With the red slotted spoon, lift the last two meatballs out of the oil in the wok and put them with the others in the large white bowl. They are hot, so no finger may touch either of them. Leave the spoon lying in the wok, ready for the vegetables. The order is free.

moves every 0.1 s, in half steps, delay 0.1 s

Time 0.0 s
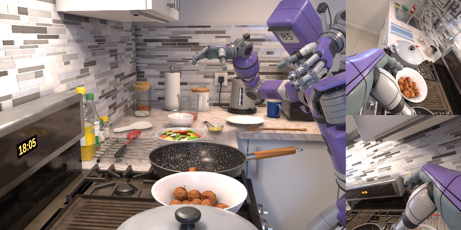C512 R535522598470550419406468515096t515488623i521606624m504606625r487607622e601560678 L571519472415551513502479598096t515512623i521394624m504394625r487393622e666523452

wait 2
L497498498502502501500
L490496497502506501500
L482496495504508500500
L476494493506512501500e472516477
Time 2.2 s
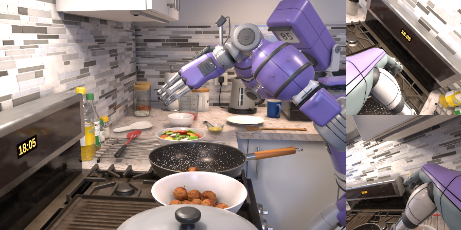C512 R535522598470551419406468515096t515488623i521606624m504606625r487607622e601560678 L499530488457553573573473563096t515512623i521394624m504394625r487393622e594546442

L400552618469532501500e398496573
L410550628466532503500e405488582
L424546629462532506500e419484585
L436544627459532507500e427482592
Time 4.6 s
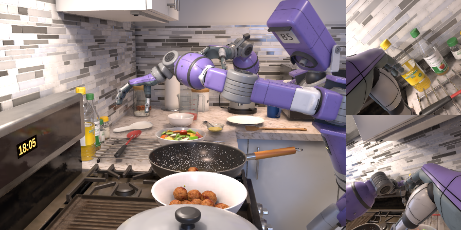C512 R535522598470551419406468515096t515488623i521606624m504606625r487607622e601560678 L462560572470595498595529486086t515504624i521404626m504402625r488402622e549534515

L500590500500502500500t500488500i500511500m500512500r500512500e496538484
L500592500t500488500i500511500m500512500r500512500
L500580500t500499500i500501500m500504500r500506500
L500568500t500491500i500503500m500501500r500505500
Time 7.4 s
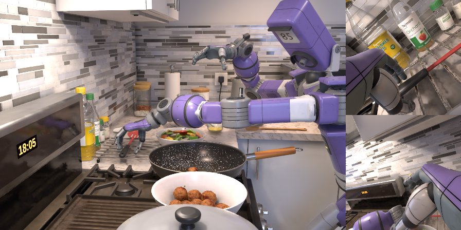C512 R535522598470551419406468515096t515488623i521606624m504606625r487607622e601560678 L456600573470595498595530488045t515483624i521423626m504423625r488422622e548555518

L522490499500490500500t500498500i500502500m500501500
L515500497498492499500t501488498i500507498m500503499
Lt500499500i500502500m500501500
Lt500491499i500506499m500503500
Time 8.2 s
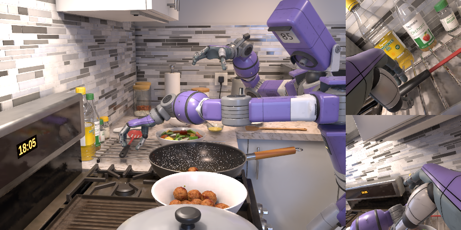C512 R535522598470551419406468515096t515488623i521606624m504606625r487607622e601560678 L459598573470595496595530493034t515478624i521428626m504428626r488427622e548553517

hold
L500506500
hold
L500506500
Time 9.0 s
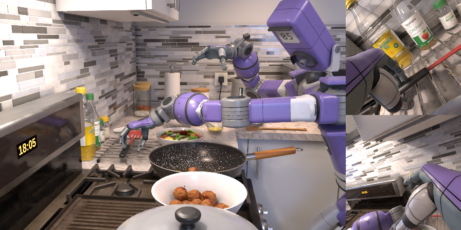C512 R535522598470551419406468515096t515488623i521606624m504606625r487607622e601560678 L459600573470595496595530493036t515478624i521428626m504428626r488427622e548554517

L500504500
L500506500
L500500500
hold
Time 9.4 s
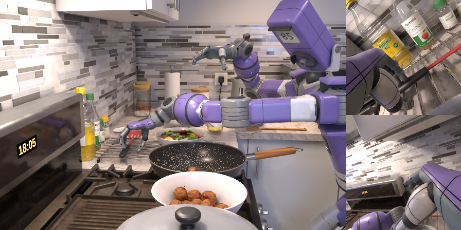C512 R535522598470551419406468515096t515488623i521606624m504606625r487607622e601560678 L459600573470595496595530493036t515478624i521427626m504427626r488427622e548554517

hold
hold
hold
hold
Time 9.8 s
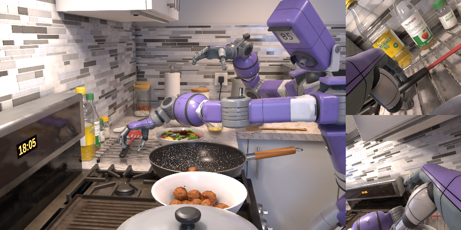C512 R535522598470551419406468515096t515488623i521606624m504606625r487607622e601560678 L459600573470595496595530493036t515478624i521427626m504428626r488427622e548554517

L503502499
L504504500
L505504499
L507504500
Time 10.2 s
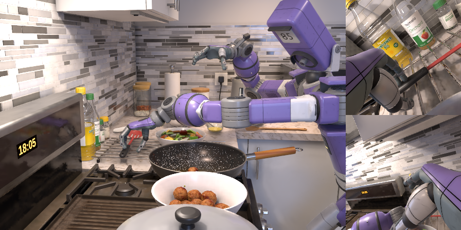C512 R535522598470551419406468515096t515488623i521606624m504606625r487607622e601560678 L459600573470595496595530493036t515478624i521427626m504427626r488427622e548554516

Li500501499
L500502500i500502499m500501499
L490494501
L478484501
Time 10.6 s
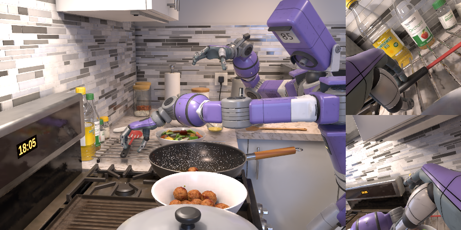C512 R535522598470551419406468515096t515488623i521606624m504606625r487607622e601560678 L460600572470595496595530493036t515479624i521428625m504428625r488427622e548554515

L467490504
L463504504i500499500
L477518503
L493520500
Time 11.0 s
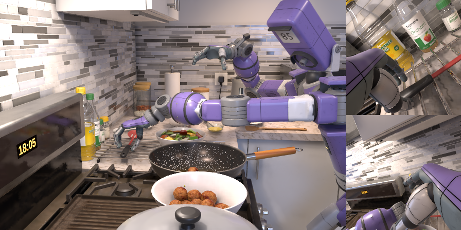C512 R535522598470551419406468515096t515488623i521606624m504606625r487607622e601560678 L453599573471595496595529493036t515479624i521428625m504428625r488427622e548555523

L498514499
hold
hold
hold
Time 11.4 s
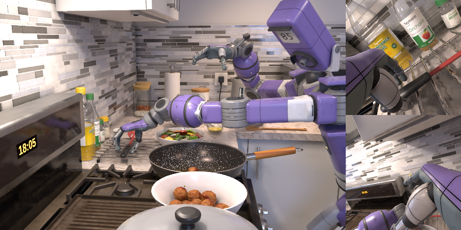C512 R535522598470551419406468515096t515488623i521606624m504606625r487607622e601560678 L453602573470595496595529493036t515479624i521427625m504428625r488427622e549556525

Lt500497500i500501501m500502501r500503500
Lt500495500i500503501m500504501r500505500
Lt500495500i500504500m500504500r500505500
Lt500495500i500506500m500506500r500505500
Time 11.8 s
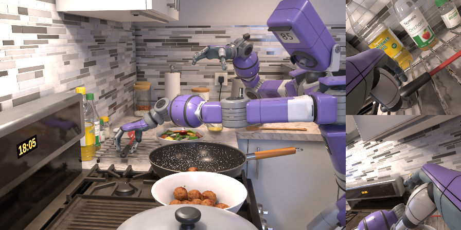C512 R535522598470551419406468515096t515488623i521606624m504606625r487607622e601560678 L453602573470595496595530493030t515475624i521429626m504431626r488431622e549556525

Lt500496500i500506500m500506500r500505500
Lt500496500i500506500m500505500r500505500
Lt500501500i500506500m500500499r500505500
Lt500499499i500502499m500502499r500506500
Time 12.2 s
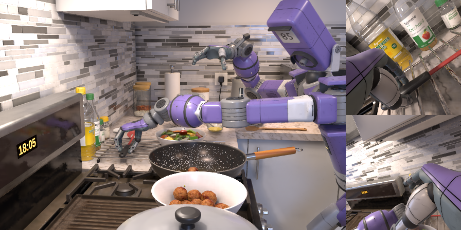C512 R535522598470551419406468515096t515488623i521606624m504606625r487607622e601560678 L453602573470595496595530493022t515472625i521436626m504436626r488437622e549556525

Lt501494498i500503499m500503499
Lt501488497i500504498m500504499r500501499
Lt501487497r500502499
Lt501489497i500505498
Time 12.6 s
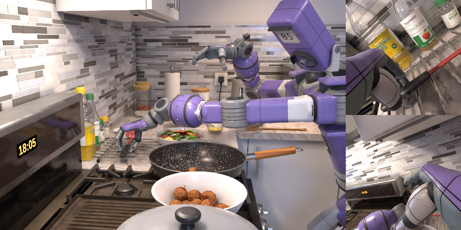C512 R535522598470551419406468515096t515488623i521606624m504606625r487607622e601560678 L453602573470595496595530493020t515472624i521437625m504437625r487440622e549556525

Li500505499r500501500
Lt500490498
Lr500502499
hold
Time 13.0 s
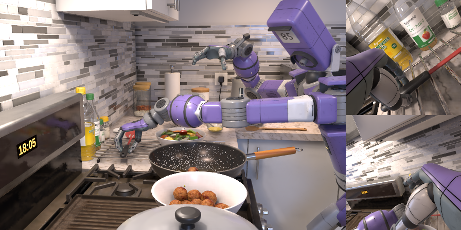C512 R535522598470551419406468515096t515488623i521606624m504606625r487607622e601560678 L453602573470595496595529493020t515471624i521437625m504437625r487440622e549556525

Lt500486496i499507498m500504499
Lt502476492i499513496m500507498r501503499
Lt503470488i499517494m500509496r501504499
Lt503470488
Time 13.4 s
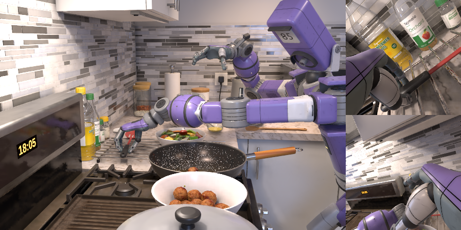C512 R535522598470551419406468515096t515488623i521606624m504606625r487607622e601560678 L453602573470595496595530493018t515471624i521437625m504437625r488440621e549556525

Lt502470488i499518494m501510496
Lt502470488
Li500518493
L501496498
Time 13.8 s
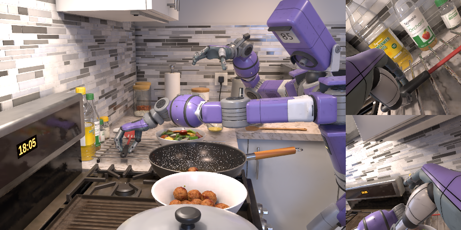C512 R535522598470551419406468515096t515488623i521606624m504606625r487607622e601560678 L453602573470595496595530493018t515470624i520437626m504438625r488441621e549556525

L504480500
L508454498498500499500
L514426492497500498500
L521410484494500499500t503486493i499510496m500504499r500502499e498446464
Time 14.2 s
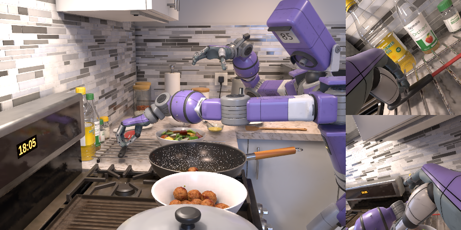C512 R535522598470550419406468515096t515488623i521606624m504606625r487607622e601560678 L454595573471595495595529493000t515453619i521446623m505446622r488443621e548554523

L527410465492498498500e499442449
L525434461493498496500t500509506i500497503m499499504r499502501
L513472477t500508505i500498502m499499503
Lt500505504i500501502m500501502r500502501
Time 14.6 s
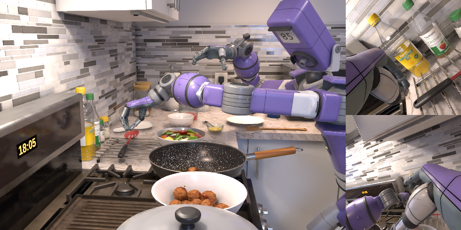C512 R535522598470550419406468515096t515488623i521606624m504606625r487607622e601560678 L459579566472595490596527492000t515457622i521444625m504446625r487445621e548543514

Lt500498501i500504500m500504500r500504500
Li500505500r500503500
Lt501491497i499506498m500503499
L500502500t502486494i499508496m500504498
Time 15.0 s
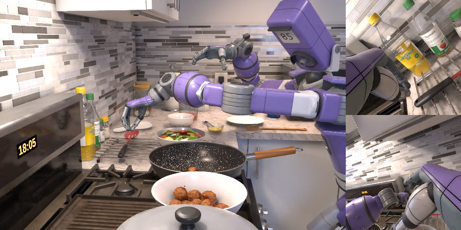C512 R535522598470551419406468515096t515488623i521606624m504606625r487607622e601560678 L459579566472596490596527492000t515458624i521447626m504449625r487449621e548543513

L494516506502500501500t501496498i500500499m500496500r500493501
L489526512t501515501i500491500m500487501r500485501
L491522508t501524502i500479501m499476501r500476501
L496508502t500525501i500484500m500482500r500483500
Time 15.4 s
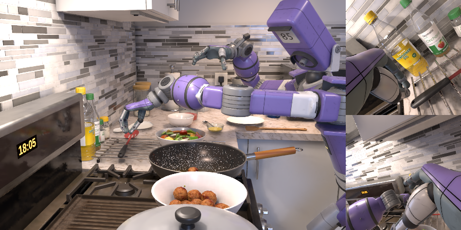C512 R535522598470551419406468515096t515488623i521606624m504606625r487607622e601560678 L458582568472596491596527492007t515463624i521442625m504440625r487438622e548545515

L500500500502498501500i500485500m501487500r500489499
hold
L500500500500500500500m500497500
L497504501
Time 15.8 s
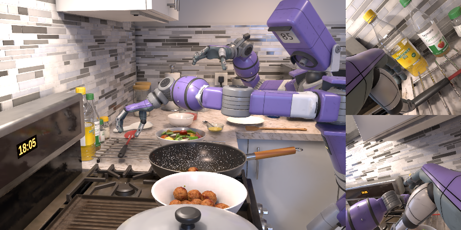C512 R535522598470551419406468515096t515488623i521606624m504606625r487607622e601560678 L458583568472596491596528493045t515483624i521423626m504423626r487423622e548545516

L491522508502500501500
L482542520504498500500
L475556523506498501500
L476556521505498503500
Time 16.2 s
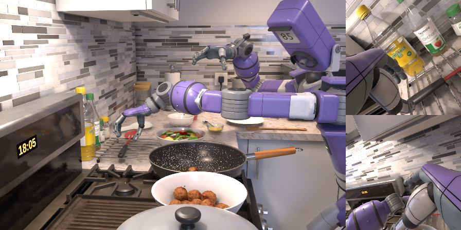C512 R535522598470551419406468515096t515488623i521606624m504606625r487607622e601560678 L455589570472596493596528495046t515484624i521423626m504423626r487423622e548548519

L482556515
L490552510502498501500
L495542504
L499526502
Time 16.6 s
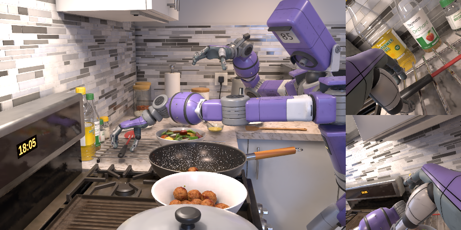C512 R535522598470551419406468515096t515488623i521606624m504606625r487607622e601560678 L452601573471596495596528496046t515484624i521423626m504423626r487423622e549555529

L509512501
L519504499
L523500497e492492461
L524500498
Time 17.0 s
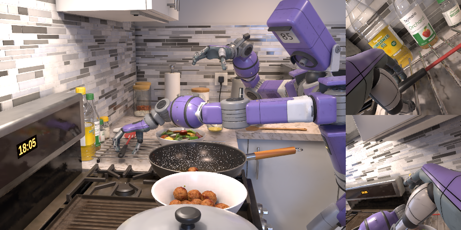C512 R535522598470551419406468515096t515488623i521606624m504606625r487607622e601560678 L454603573471595495596529496046t515484624i521423626m504423626r487423622e549557526

L522500499
L514496499
L507480500
L506466501500498500500t500496500i500503500m500503500r500503500
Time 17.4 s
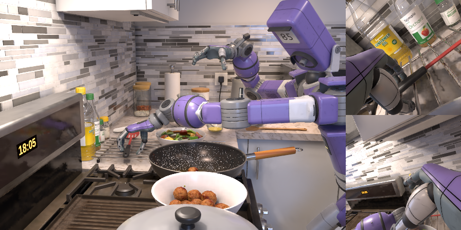C512 R535522598470551419406468515096t515488623i521606624m504606625r487607622e601560678 L458603573471595495596529497046t515484624i521422626m504423626r487423622e548556520

L514474499500492500500i500502500m500501500r500505500
L521490500500488500500t501486498i500507499m500504499
L514498499t500499500i500501500m500501500
L506500501t501491498i500507499m500504499
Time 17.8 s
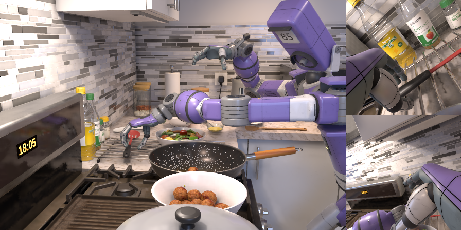C512 R535522598470551419406468515096t515488623i521606624m504606625r487607622e601560678 L461598573471595493596529502033t515475624i521427625m504426625r487427622e548554519

Lt499504501i500500501m500502500
hold
Li500498500
Lt500502500
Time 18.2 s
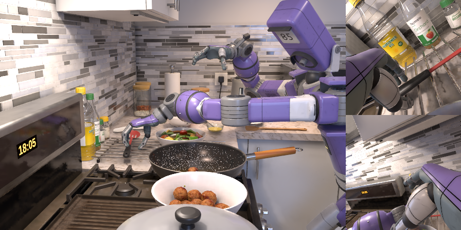C512 R535522598470551419406468515096t515488623i521606624m504606625r487607622e601560678 L461598573471595493596529502034t515477624i521428626m504428625r487427622e548553518

hold
L500502500
L500504500
L500506500
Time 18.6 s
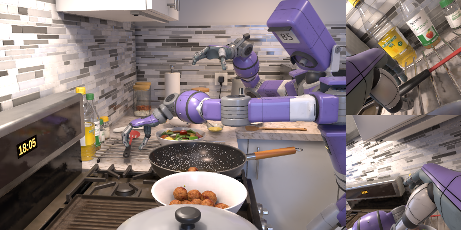C512 R535522598470551419406468515096t515488623i521606624m504606625r487607622e601560678 L461598573471595493596529502035t515478624i521428625m504428625r487427622e548554518

hold
L500504500
L500504500
L500506500
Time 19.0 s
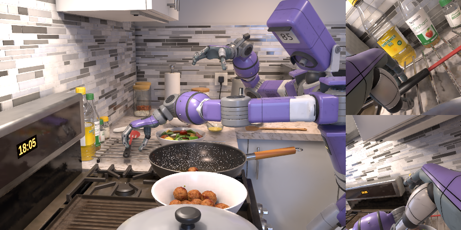C512 R535522598470551419406468515096t515488623i521606624m504606625r487607622e601560678 L461599573471595493596529502036t515478624i521428625m504428625r487427622e548554519

L500506500
L500506500
L500504500
L500504500
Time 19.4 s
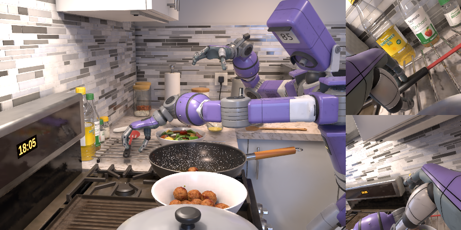C512 R535522598470551419406468515096t515488623i521606624m504606625r487607622e601560678 L461600573471595493596529502036t515478624i521427625m504428625r487427622e548555519

L500500500
hold
hold
hold
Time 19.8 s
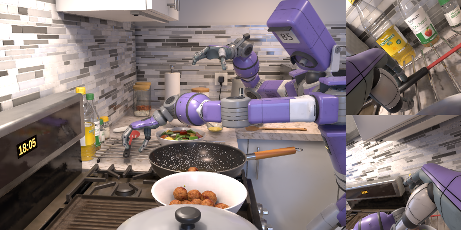C512 R535522598470551419406468515096t515488623i521606624m504606625r487607622e601560678 L461600573471595493596529502036t515478624i521427625m504428625r487427622e548555519

hold
hold
L503502499
L504502500
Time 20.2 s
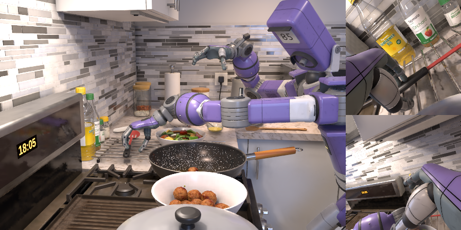C512 R535522598470551419406468515096t515488623i521606624m504606625r487607622e601560678 L461600573471595493596529502036t515478624i521427625m504428625r487427622e548555519

L506504501
L507504500
Li500502500
L500502500
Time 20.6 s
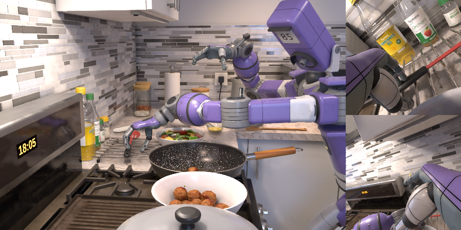C512 R535522598470551419406468515096t515488623i521606624m504606625r487607622e601560678 L463600573470595493595530502037t515478624i521426625m504428625r487427622e548555518

L489494499i500504500
L478486499
L465490501i500501500
L461504500501498498500i500499500
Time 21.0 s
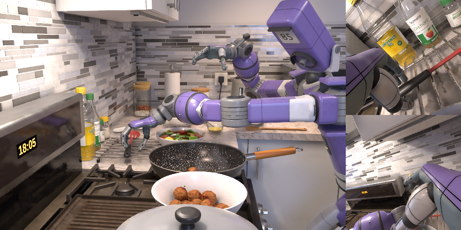C512 R535522598470551419406468515096t515488623i521606624m504606625r487607622e601560678 L459598573471595493596529502035t515478624i521430625m504428625r487427622e548554519

L475518499
L493522500i500499500
L500514500501500503500
hold
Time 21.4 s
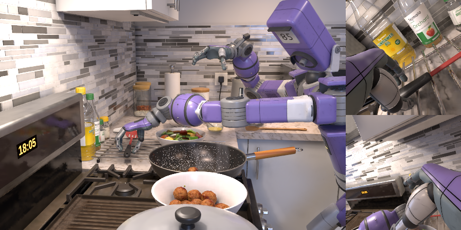C512 R535522598470551419406468515096t515488623i521606624m504606625r487607622e601560678 L455602573472596493596528503035t515478624i521428625m504428625r487428622e549556526

hold
hold
Lt500496500i500505500m500504500r500505500
hold
